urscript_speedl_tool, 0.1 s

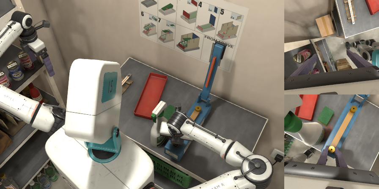R 106 1147 621, 6 97 25, 97 0 -22, 27. L -489 981 924, 0 100 0, 74 0 -67, 128. Camera 1253, -3 79 61, 100 4 0

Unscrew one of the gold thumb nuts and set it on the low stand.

speedl(in_tool([0.005, 0.002, 0.003, 0.23, -0.04, -0.88]), a=5) # right
rq_move(217) # right
speedl(in_tool([0.000, 0.000, 0.000, 0.00, 0.00, 0.00]), a=5) # left
rq_move(0) # left
